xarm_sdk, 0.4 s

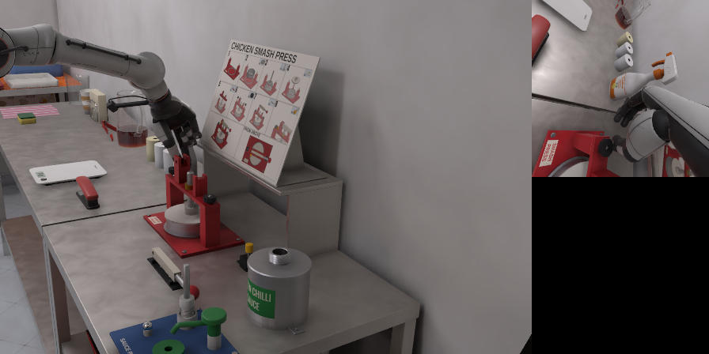R 724 295 138, 22 -31 -93, 50 85 -17, 29, tips 19 48 174, 34 98 178, 9 98 178, -14 57 94, -30 55 85. Base. Camera 185 -1100 615, 47 82 -33, 87 -49 2
arm.set_servo_cartesian([723.9, 294.8, 137.9, -169.6, 19.9, 152.9])
arm.set_gripper_position(182)
arm.move_thumb(18.5, 47.8, 173.7)
arm.move_index(33.9, 98.0, 178.3)
arm.move_middle(9.4, 98.5, 178.4)
arm.move_ring(-13.9, 57.3, 94.0)
arm.move_little(-30.0, 55.3, 84.8)
base.move(0.0, 0.0, 0.0)

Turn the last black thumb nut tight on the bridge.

arm.set_servo_cartesian([696.7, 277.5, 136.9, -169.9, 19.8, 153.1])
arm.set_gripper_position(288)
arm.move_thumb(18.1, 30.3, 177.1)
arm.move_index(33.9, 97.7, 178.2)
arm.move_middle(9.3, 98.4, 178.4)
arm.move_ring(-13.9, 57.5, 93.3)
arm.move_little(-29.7, 55.2, 84.7)
base.move(0.1, -0.2, 0.0)
